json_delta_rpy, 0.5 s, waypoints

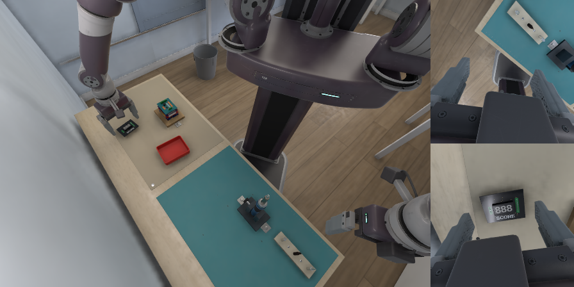R 280 -549 43, 1 0 -100, -94 34 -1, 94. L 433 190 185, 0 0 -100, 0 -100 0, 94. Base. Camera 583 -79 634, -49 -17 -85, -35 94 2

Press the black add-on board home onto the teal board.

{"right": {"position": {"x": -1.9, "y": 1.2, "z": -17.3}, "rotation": {"roll": 0.0, "pitch": -0.1, "yaw": 0.0}, "grip": 0.93}, "left": {"position": {"x": -0.1, "y": 0.1, "z": 0.0}}, "base": {"forward": -0.1, "left": -0.2, "turn_left": 0.0}}
